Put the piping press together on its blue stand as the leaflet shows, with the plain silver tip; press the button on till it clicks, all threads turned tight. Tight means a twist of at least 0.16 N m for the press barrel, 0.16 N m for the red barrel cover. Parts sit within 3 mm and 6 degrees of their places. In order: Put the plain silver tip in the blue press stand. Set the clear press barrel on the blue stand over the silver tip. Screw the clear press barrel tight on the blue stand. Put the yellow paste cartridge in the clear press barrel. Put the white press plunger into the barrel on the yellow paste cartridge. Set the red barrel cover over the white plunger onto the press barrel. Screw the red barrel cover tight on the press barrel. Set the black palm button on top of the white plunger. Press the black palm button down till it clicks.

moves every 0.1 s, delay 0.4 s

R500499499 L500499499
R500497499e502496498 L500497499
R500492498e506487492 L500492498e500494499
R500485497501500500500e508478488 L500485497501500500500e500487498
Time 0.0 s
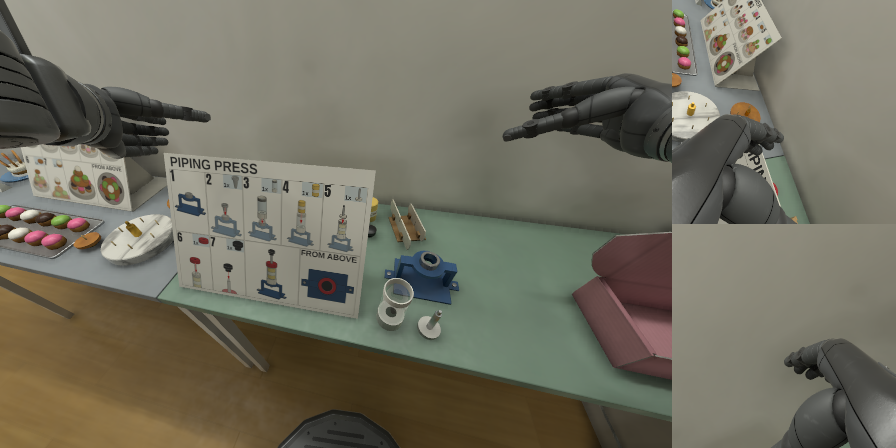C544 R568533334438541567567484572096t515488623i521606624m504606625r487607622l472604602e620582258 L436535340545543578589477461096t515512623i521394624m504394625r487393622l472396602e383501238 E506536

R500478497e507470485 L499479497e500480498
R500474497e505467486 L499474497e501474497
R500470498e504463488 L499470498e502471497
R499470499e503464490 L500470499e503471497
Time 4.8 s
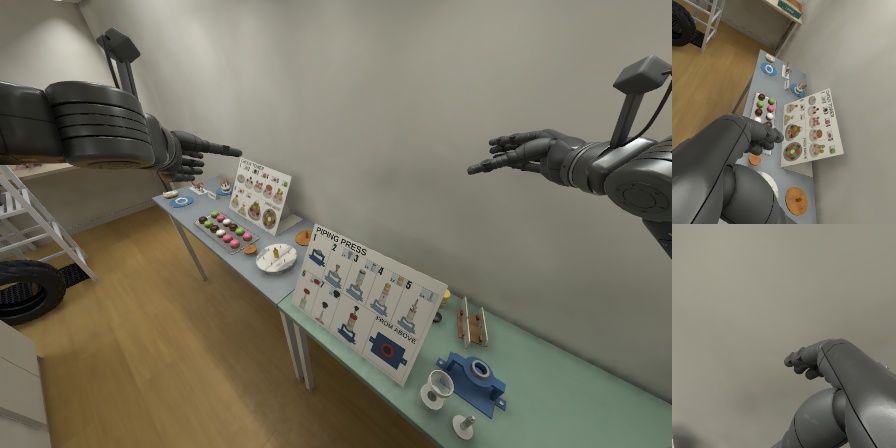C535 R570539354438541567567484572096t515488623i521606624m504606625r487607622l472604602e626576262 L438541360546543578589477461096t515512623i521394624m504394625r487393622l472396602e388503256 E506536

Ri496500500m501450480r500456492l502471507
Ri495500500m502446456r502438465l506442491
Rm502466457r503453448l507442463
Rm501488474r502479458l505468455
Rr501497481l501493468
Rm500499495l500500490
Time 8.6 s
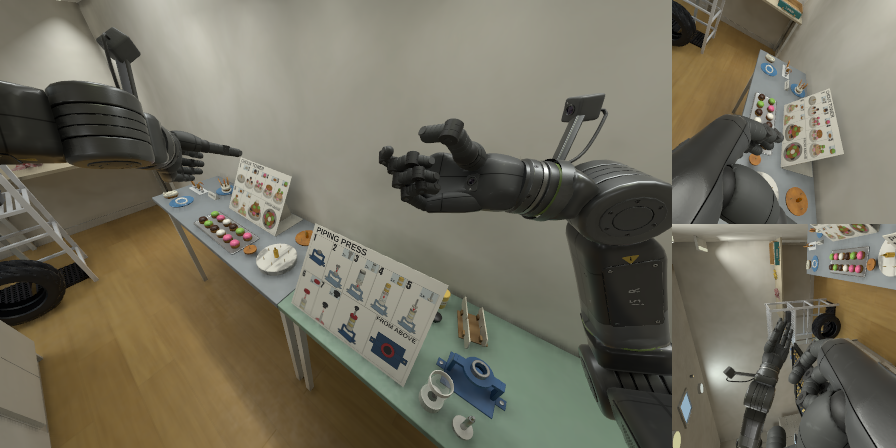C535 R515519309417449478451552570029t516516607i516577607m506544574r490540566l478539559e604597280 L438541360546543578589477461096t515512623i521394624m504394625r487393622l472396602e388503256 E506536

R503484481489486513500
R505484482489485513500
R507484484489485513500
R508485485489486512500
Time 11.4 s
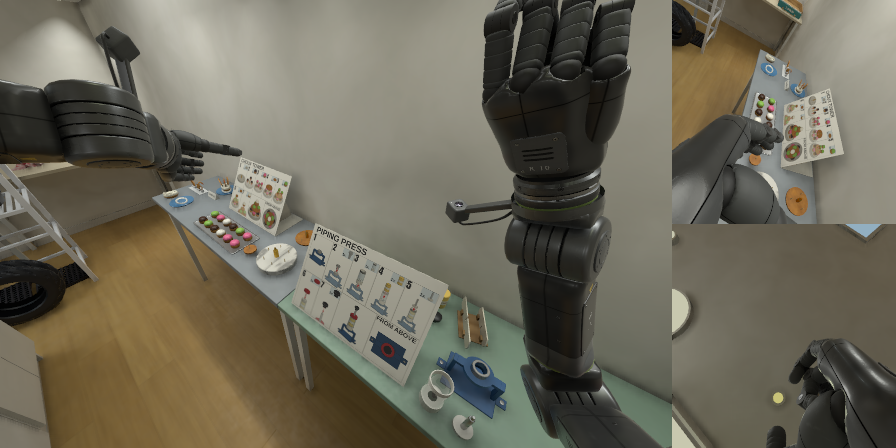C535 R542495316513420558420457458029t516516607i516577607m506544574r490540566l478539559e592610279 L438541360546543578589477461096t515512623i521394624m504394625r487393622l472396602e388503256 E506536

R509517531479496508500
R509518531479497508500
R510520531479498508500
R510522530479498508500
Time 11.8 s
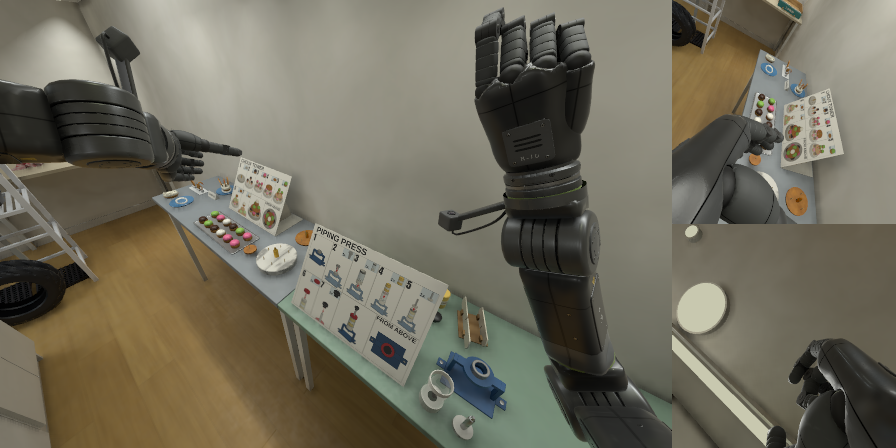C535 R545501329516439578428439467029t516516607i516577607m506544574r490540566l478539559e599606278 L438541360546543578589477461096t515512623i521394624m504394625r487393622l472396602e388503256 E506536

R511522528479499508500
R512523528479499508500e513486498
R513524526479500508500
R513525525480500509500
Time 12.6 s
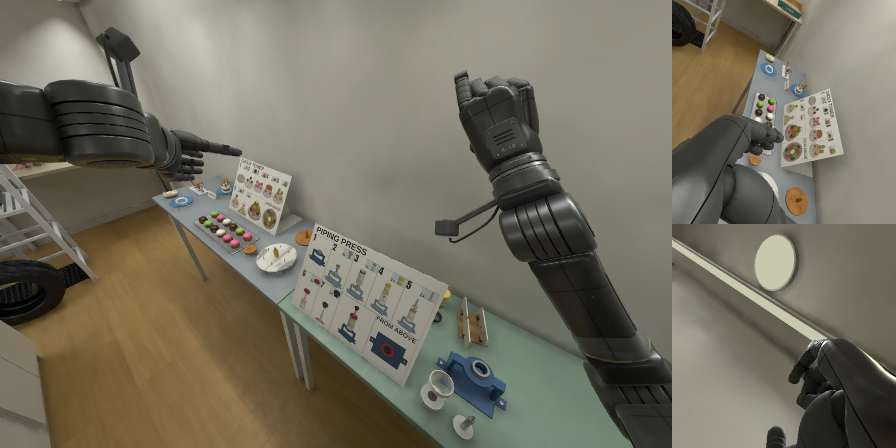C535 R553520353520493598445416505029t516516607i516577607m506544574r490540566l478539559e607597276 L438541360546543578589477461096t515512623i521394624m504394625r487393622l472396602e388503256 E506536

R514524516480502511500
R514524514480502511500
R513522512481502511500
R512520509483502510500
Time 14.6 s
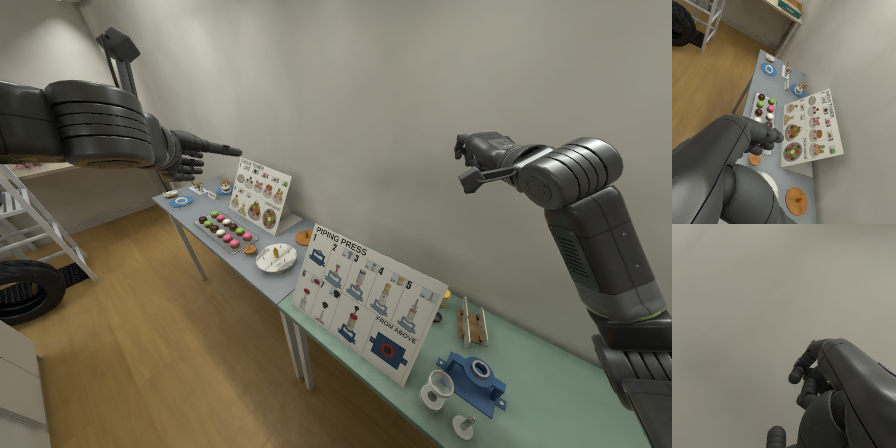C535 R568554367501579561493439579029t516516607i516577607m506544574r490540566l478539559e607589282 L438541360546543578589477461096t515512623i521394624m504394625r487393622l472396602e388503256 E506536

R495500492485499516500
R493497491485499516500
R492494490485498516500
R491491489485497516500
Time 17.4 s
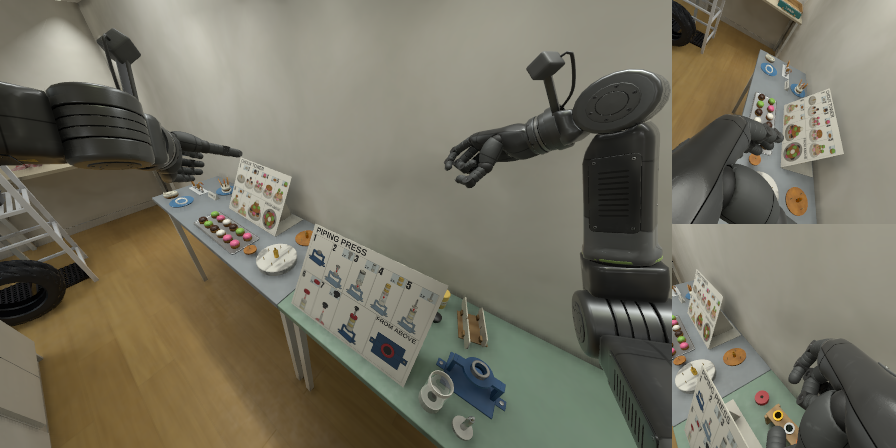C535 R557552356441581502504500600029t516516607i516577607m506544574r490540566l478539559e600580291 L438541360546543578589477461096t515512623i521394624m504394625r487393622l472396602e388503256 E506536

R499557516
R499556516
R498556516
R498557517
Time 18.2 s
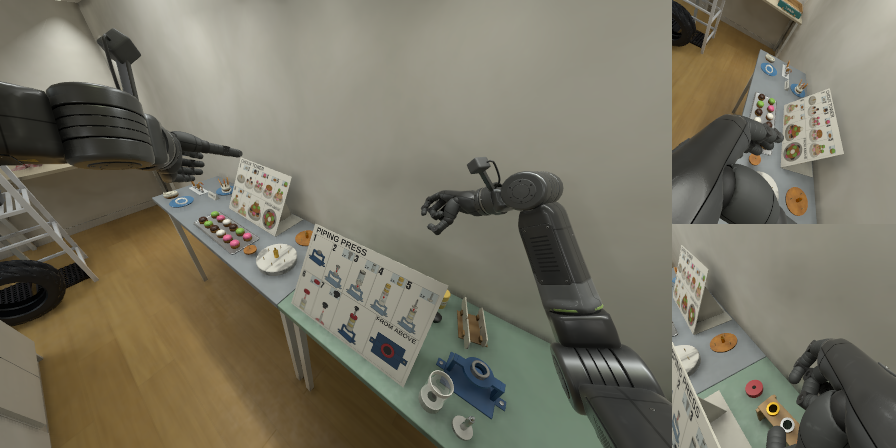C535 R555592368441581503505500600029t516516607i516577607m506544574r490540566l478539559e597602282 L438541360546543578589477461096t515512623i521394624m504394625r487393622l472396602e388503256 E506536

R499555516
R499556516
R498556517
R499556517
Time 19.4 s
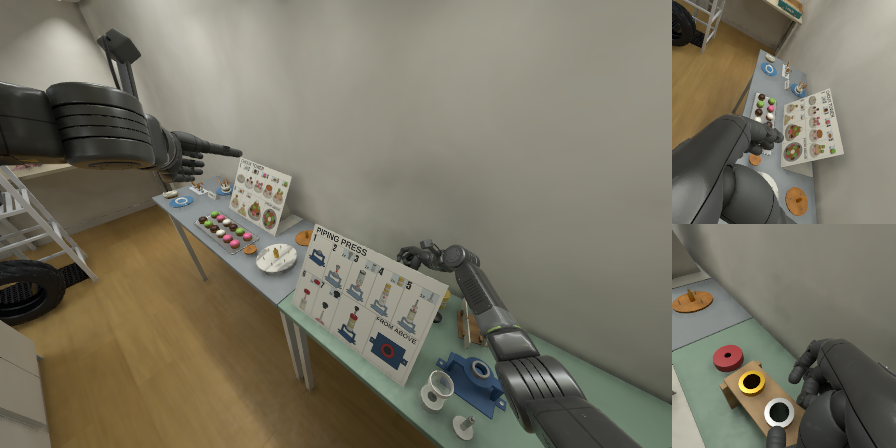C535 R554652386441581502505500600029t516516607i516577607m506544574r490540566l478539559e581612283 L438541360546543578589477461096t515512623i521394624m504394625r487393622l472396602e388503256 E506536

hold
R500500499
R499502500
R498503500
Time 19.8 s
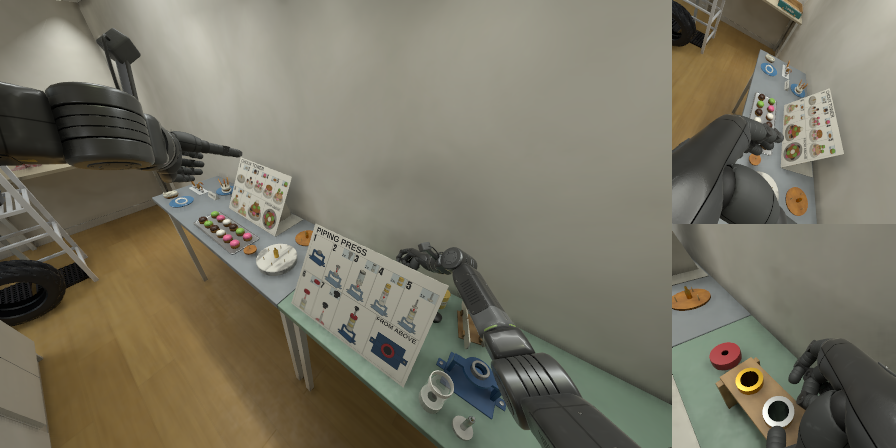C535 R554654387441581503505500600029t516516607i516577607m506544574r490540566l478539559e580612283 L438541360546543578589477461096t515512623i521394624m504394625r487393622l472396602e388503256 E506536

R497504499
R498504499
R498505499
R499505499
R498505499
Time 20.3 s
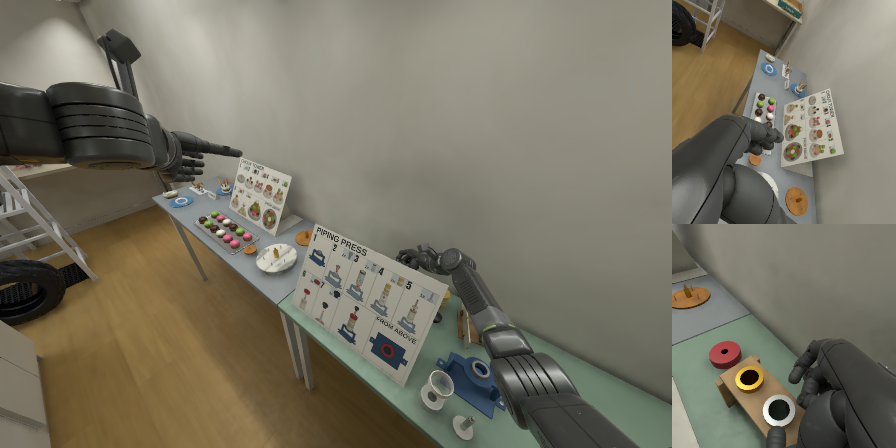C535 R553655387441581503505500600029t516516607i516577607m506544574r490540566l478539559e580612283 L438541360546543578589477461096t515512623i521394624m504394625r487393622l472396602e388503256 E506536

R499505499
R498505499
R499505499
R499504499
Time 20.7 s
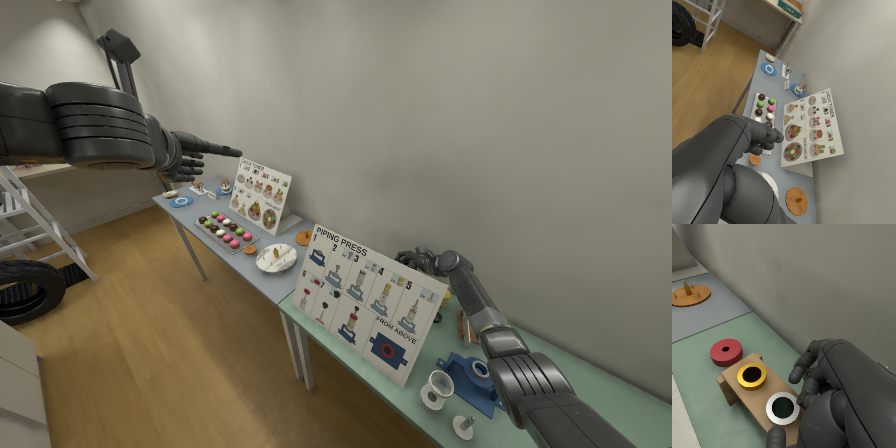C535 R552657387441581503505500600029t516516607i516577607m506544574r490540566l478539559e579612284 L438541360546543578589477461096t515512623i521394624m504394625r487393622l472396602e388503256 E506536

hold
hold
hold
Rt501506499i501494500
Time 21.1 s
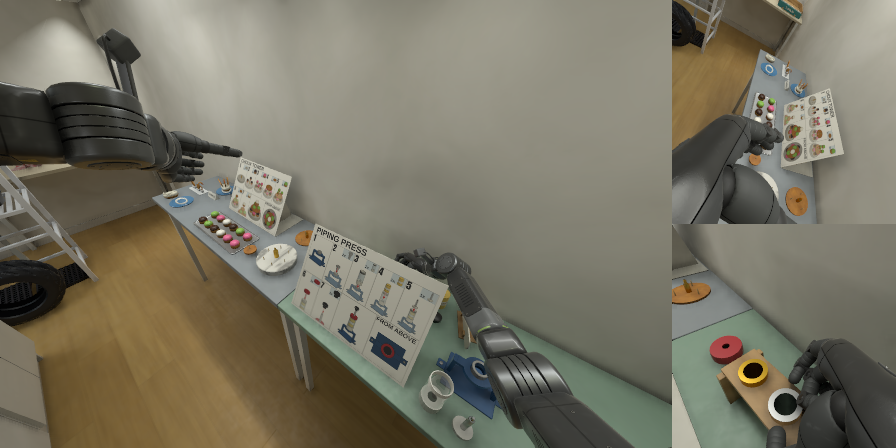C535 R551659387441581503505500600029t516516607i516577607m506544574r490540566l478539559e578613284 L438541360546543578589477461096t515512623i521394624m504394625r487393622l472396602e388503256 E506536

Rt501509500i501492501
Rt500503500i500498500m500500499r500500499
Ri500499500m499500500r499500500
Rt500500499i500496500
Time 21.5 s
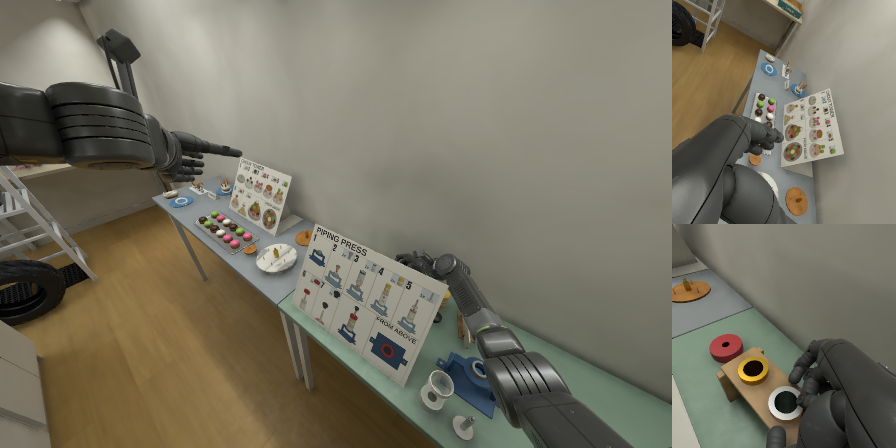C535 R551660387441581503505500600027t516517607i516576607m506544574r490540566l478539559e577612284 L438541360546543578589477461096t515512623i521394624m504394625r487393622l472396602e388503256 E506536

Rt500502500m500500501r500500501
Rt501504500
Rt500501500i500499499
Rt500502499i500497498m500500498r500500499l501500499
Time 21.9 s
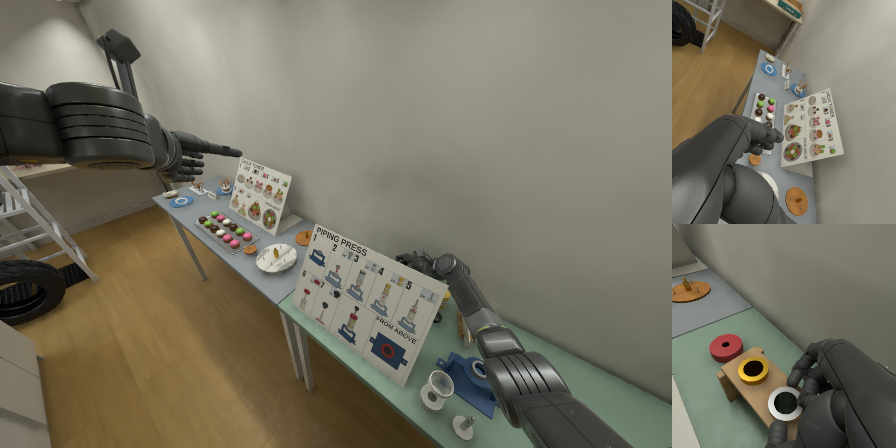C535 R551660387441581503505500600021t516521606i517571608m506543574r490540566l478539559e577613284 L438541360546543578589477461096t515512623i521394624m504394625r487393622l472396602e388503256 E506536

Rt500505498i501494497m500500497r500500497l501500497
Rm500500497
Rt500505499m500500497r500500497l501500497
Rm500500497r500500497l501500498
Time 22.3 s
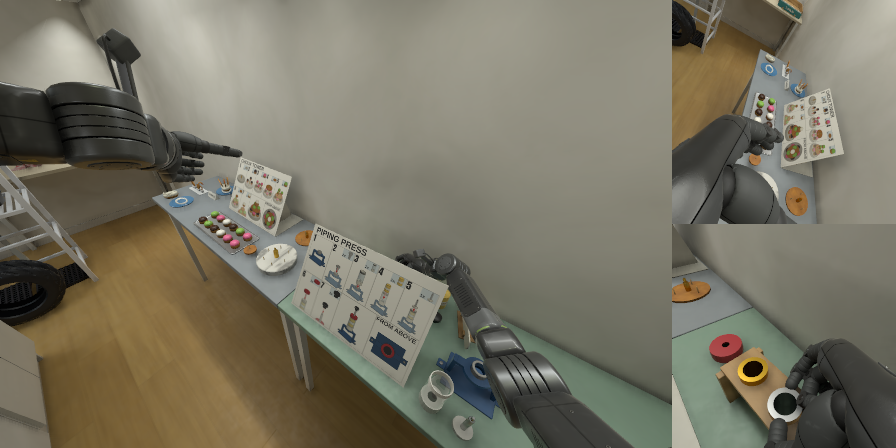C535 R551660387441581503505500600018t517523606i517569608m506543574r490540566l479539559e577612284 L438541360546543578589477461096t515512623i521394624m504394625r487393622l472396602e388503256 E506536

Rm500500497r500500497l500500498
Ri501494498m500500497r500500497l500500498
R500498499
R500491499m500500497r500501497l500501498
R500481498
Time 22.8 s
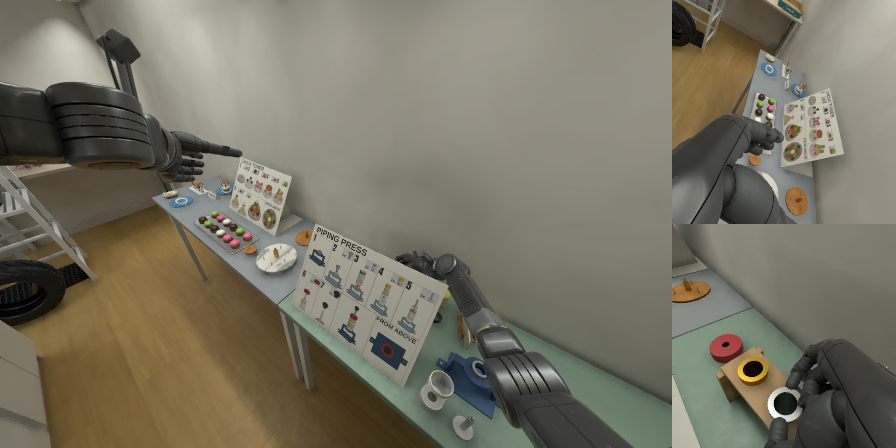C535 R551660387441581503505500600017t517524607i517569607m506544569r490540562l479539556e577612284 L438541360546543578589477461096t515512623i521394624m504394625r487393622l472396602e388503256 E506536

R503465495m500500497r500501498l500501498
R506457488
R515462471i501494499m500501498r500501499l500501499
R522475454500500500500
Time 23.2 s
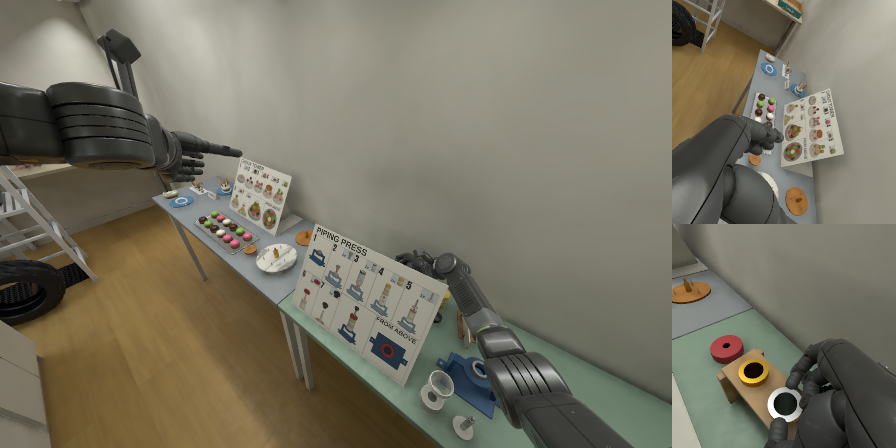C535 R551657387441581503505500600017t517524607i517569607m506544566r490540558l479540553e578613283 L438541360546543578589477461096t515512623i521394624m504394625r487393622l472396602e388503256 E506536

R527486443500501500500
R527490441500502501500r499501499
R525493441500504501500
R523496441500506501500e531510441
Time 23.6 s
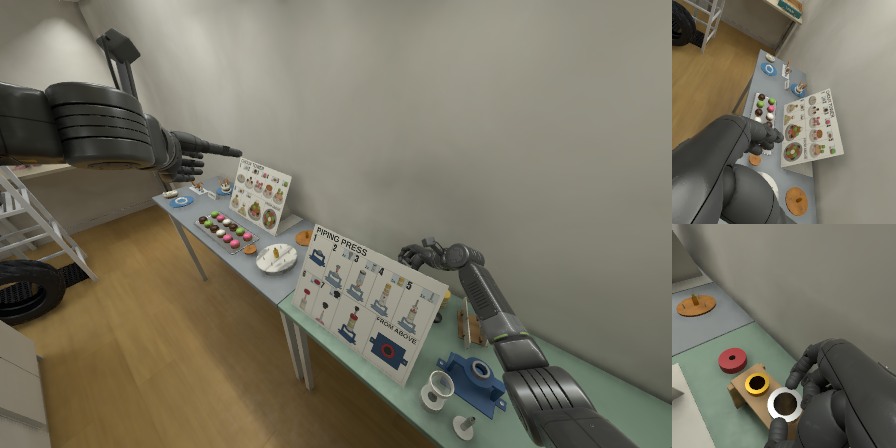C536 R556644378442581503506500600018t517524607i517569608m506544563r490541557l478541551e588617274 L438541360546543578589477461096t515512623i521394624m504394625r487393622l472396602e388503256 E506536

R522499439499508500500e528507436
R522501438499510500500
R522501438500509501500
R524501439500508501500
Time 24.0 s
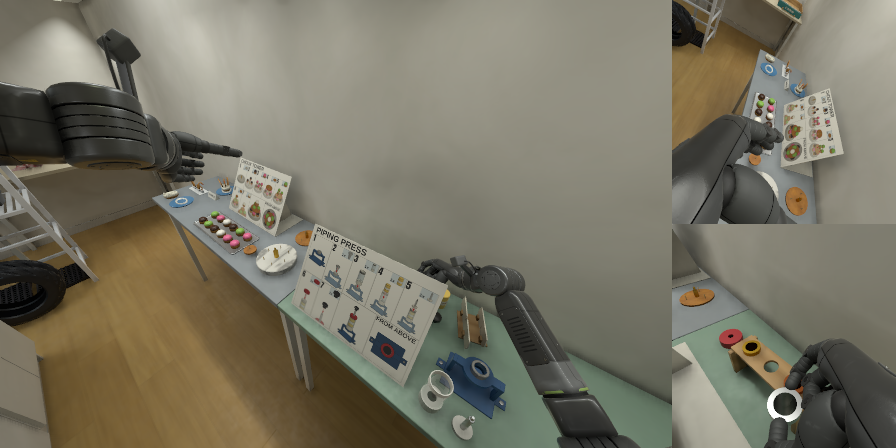C535 R565641356442581507511499599018t517524607i517569608m506545563r490542556l478542551e600623253 L438541360546543578589477461096t515512623i521394624m504394625r487393622l472396602e388503256 E506536

R526499441
R529498444499503500500
R529499448
R527502454e503483448
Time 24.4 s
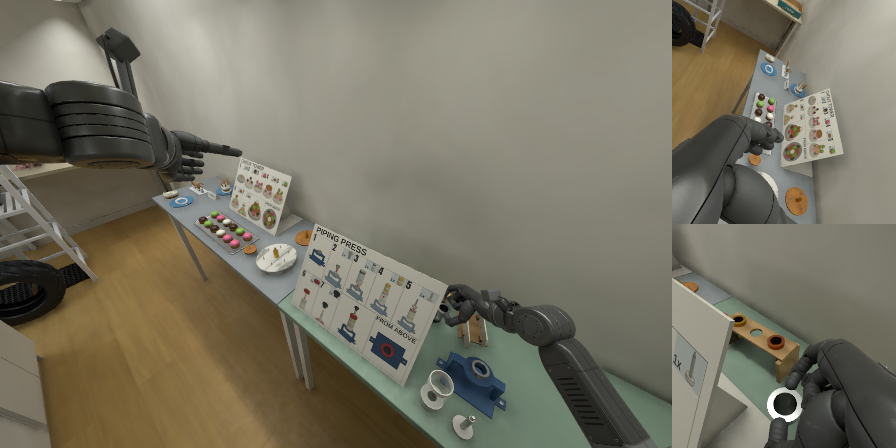C535 R573641334443581514523499597018t517524607i517569608m506545563r490542556l478542551e608623228 L438541360546543578589477461096t515512623i521394624m504394625r487393622l472396602e388503256 E506536

R519508468e497490464
R510512484e494498480
R504510495500500500500e497500492
hold
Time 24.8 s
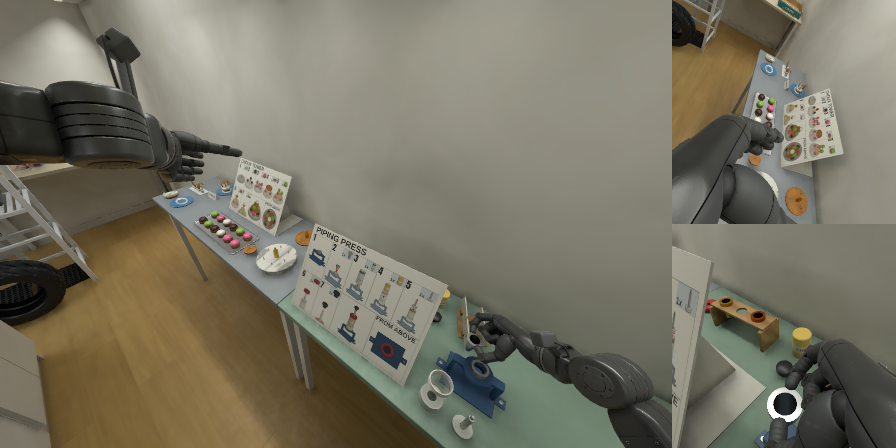C535 R584641313444581515526500597018t517524607i517569608m506545563r490542556l478542551e612615205 L438541360546543578589477461096t515512623i521394624m504394625r487393622l472396602e388503256 E506536

hold
hold
hold
hold
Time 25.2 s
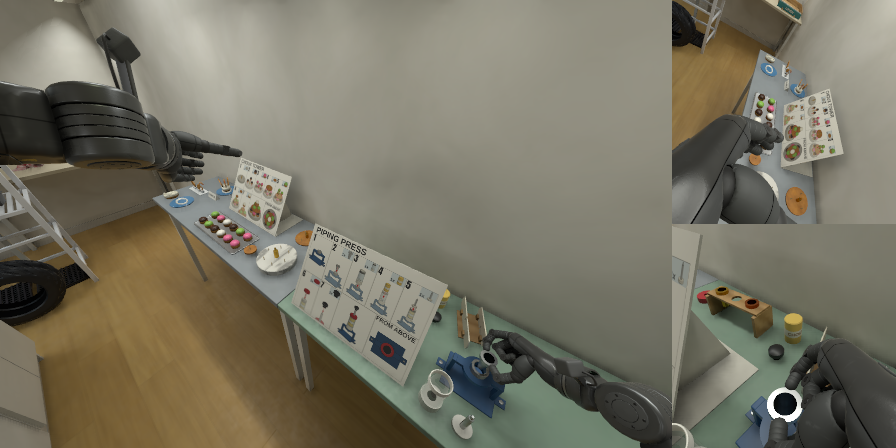C535 R587644309443581515526499597018t517524607i517569608m506545563r490542556l478542551e610615200 L438541360546543578589477461096t515512623i521394624m504394625r487393622l472396602e388503256 E506536

hold
R499500502
R499500503
hold
Rt501505497r500501499
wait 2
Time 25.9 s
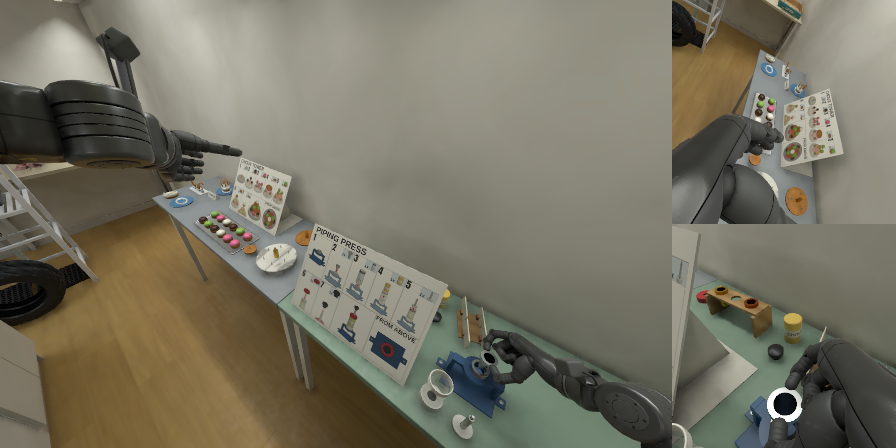C535 R586644309443581515526500597018t517524607i517569608m506545563r490542556l478542551e610615201 L438541360546543578589477461096t515512623i521394624m504394625r487393622l472396602e388503256 E506536

R501502500
R501506499
R501511499
R501515499
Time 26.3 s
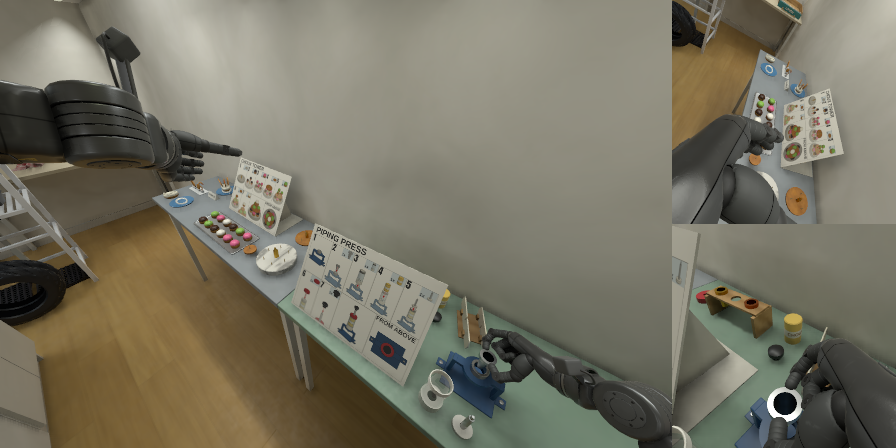C535 R586644310443581515526500597018t518524606i517569608m506545563r490543556l478542551e610615201 L438541360546543578589477461096t515512623i521394624m504394625r487393622l472396602e388503256 E506536

R501517500
R500517501
R499515501
R500514501
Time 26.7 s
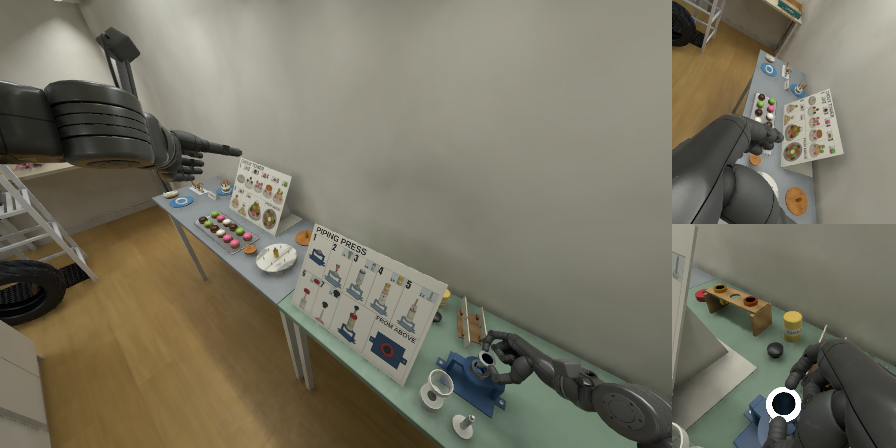C535 R587647309444581515526500597018t518524606i517569609m506545563r490543556l478542551e609616200 L438541360546543578589477461096t515512623i521394624m504394625r487393622l472396602e388503256 E506536

R500510500
hold
hold
hold
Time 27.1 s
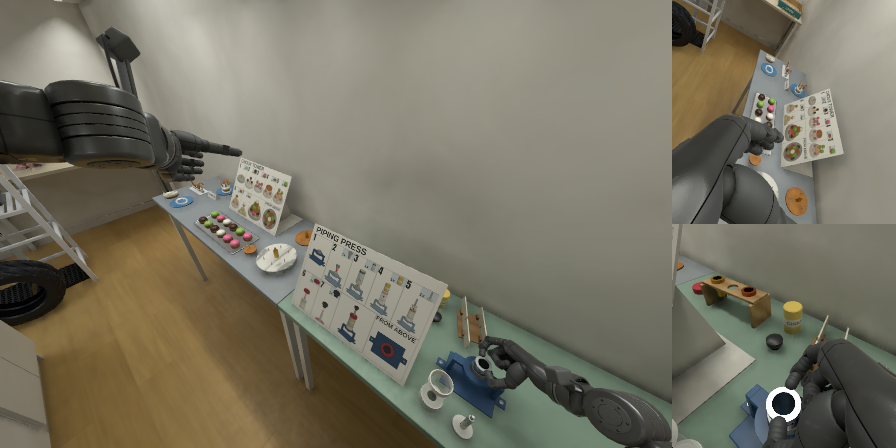C535 R587653309443581515526500597018t518524606i517569609m506545563r490543556l478542551e608617200 L438541360546543578589477461096t515512623i521394624m504394625r487393622l472396602e388503256 E506536

Rt499503499i501495498
Rt500501500i500499500
Rt500499500i500501500
Rt500498500
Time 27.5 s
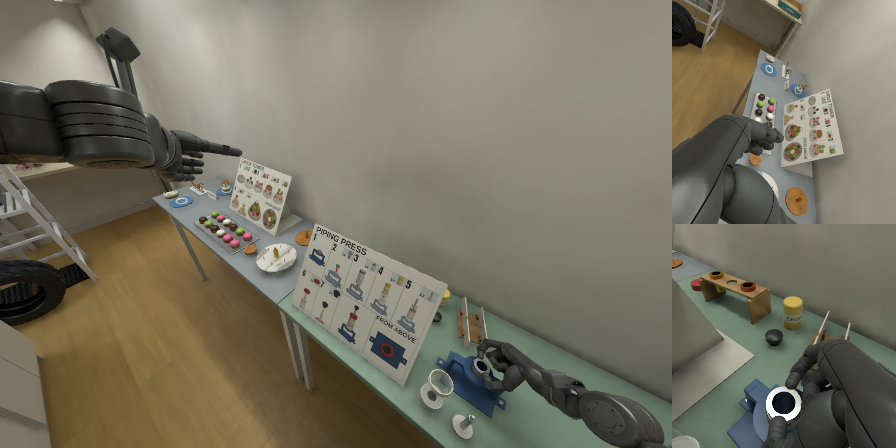C535 R587655309443581515526500597017t518524606i517569609m506545563r490543556l478542551e607618200 L438541360546543578589477461096t515512623i521394624m504394625r487393622l472396602e388503256 E506536

Rt500497500i500502500
Rt500497500i500503500
Rt498494500i499507499m500499502r500499502l500500502
Rm500499506r500499504
Ri499503499l501498505
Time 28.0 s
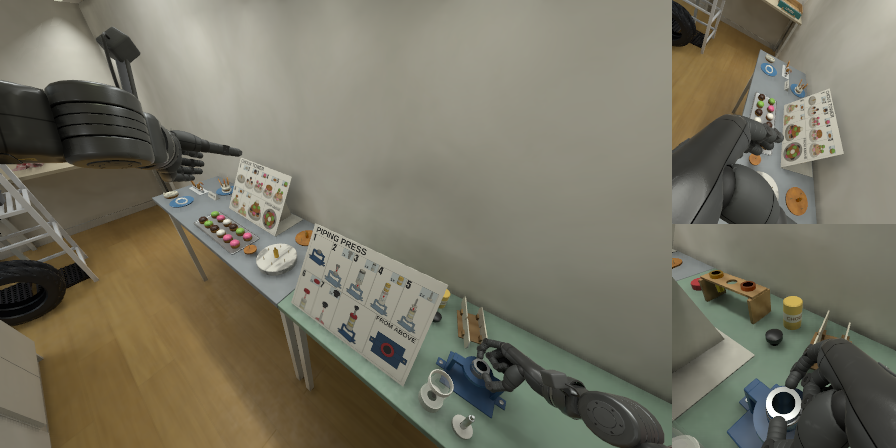C535 R587655309444581515526500597020t518523606i517571609m506545563r490543556l478542551e607617200 L438541360546543578589477461096t515512623i521394624m504394625r487393622l472396602e388503256 E506536

Rt499499500m500500506r500499506l500499503
R500498501m500500505r500500504
R501494501m500500505r500501503l500500502
R503487500r500500502
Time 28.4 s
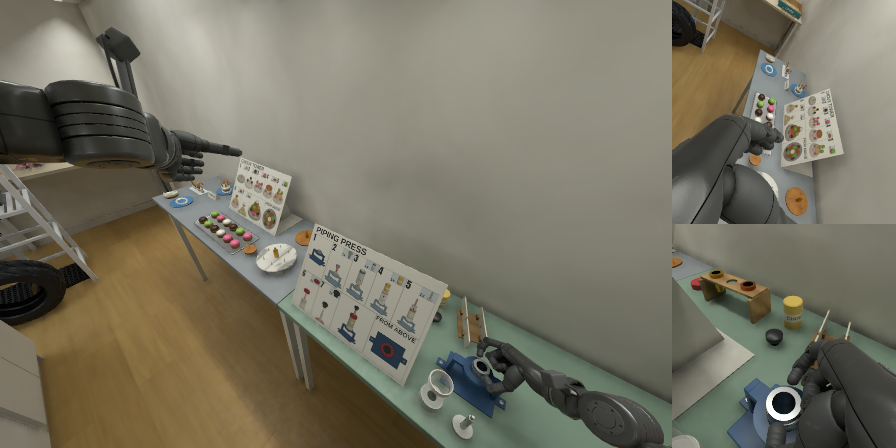C535 R587655309443581515526500597028t517518606i516577608m506543567r490542559l478541553e607618200 L438541360546543578589477461096t515512623i521394624m504394625r487393622l472396602e388503256 E506536

R505478499
R507472498l501500502
R506474499r500499501
R504482499
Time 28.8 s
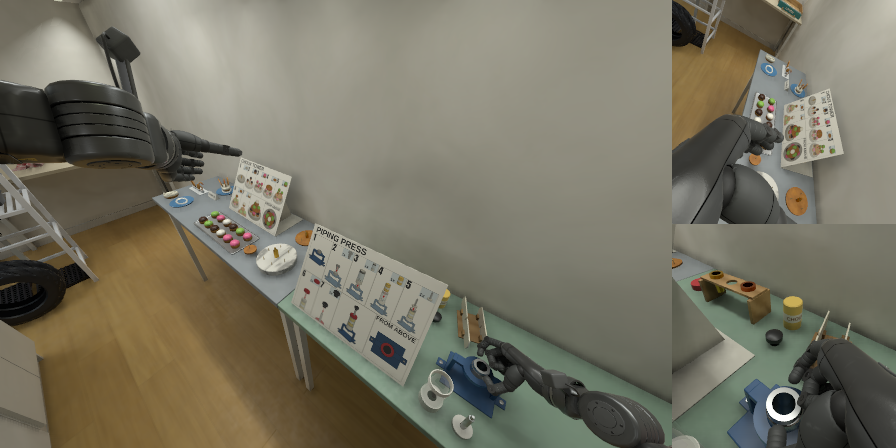C535 R587654309443581515526499597028t516517606i516577608m506543573r490542563l478540557e608617200 L438541360546543578589477461096t515512623i521394624m504394625r487393622l472396602e388503256 E506536

R502491500r500499501l500499501
hold
R500499501
hold
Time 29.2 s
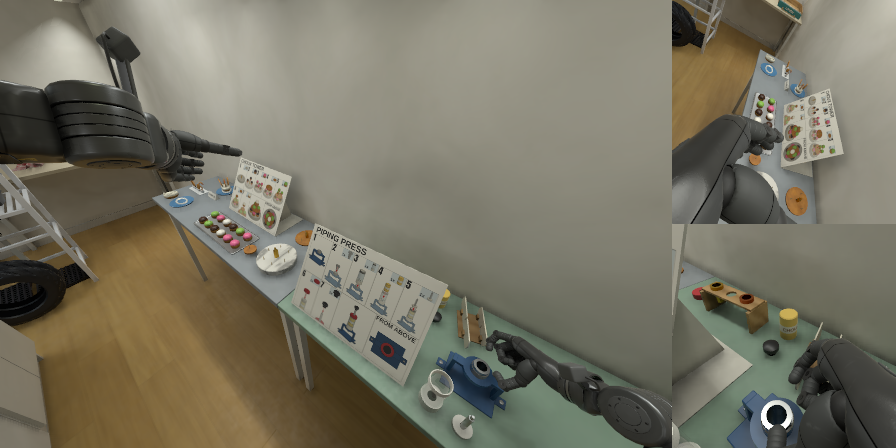C535 R589645308444581515526499597028t516517606i516577608m506543574r490541565l479540559e611613200 L438541360546543578589477461096t515512623i521394624m504394625r487393622l472396602e388503256 E506536

hold
Rt500499502i499501503
Rt502494509i499507511
Rt502485516i499518516
Rt500477514i500524512
Rt498478507i501518504
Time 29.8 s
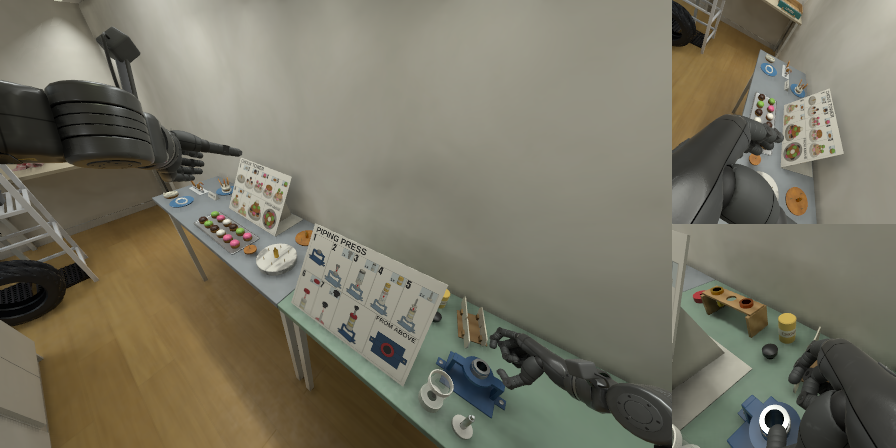C535 R590643308443581515526500597028t516517607i516577608m506543574r490540566l478539560e612613200 L438541360546543578589477461096t515512623i521394624m504394625r487393622l472396602e388503256 E506536

Rt500486501i501509499
Rt498494499
Ri500503499
hold
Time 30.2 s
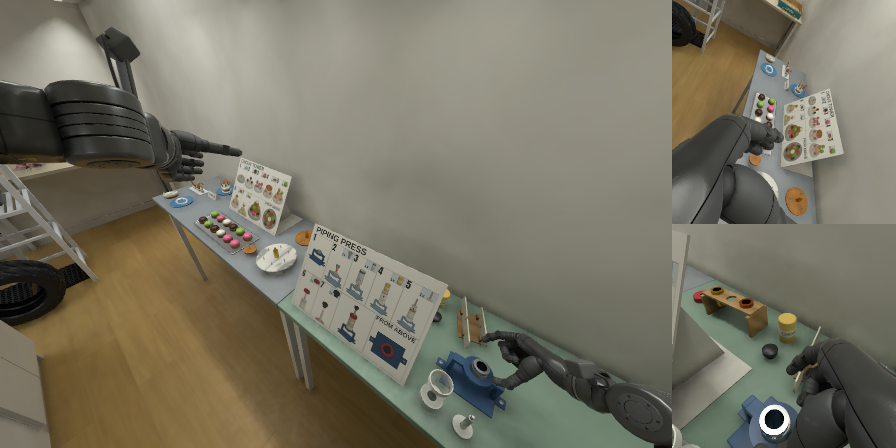C535 R590643308443581515526500597064t517494624i515604624m506543574r490540566l478539560e612613200 L438541360546543578589477461096t515512623i521394624m504394625r487393622l472396602e388503256 E506536

hold
Rt500499500
Rt500506502i500498501
R498500500500498499500t500513502i500493501
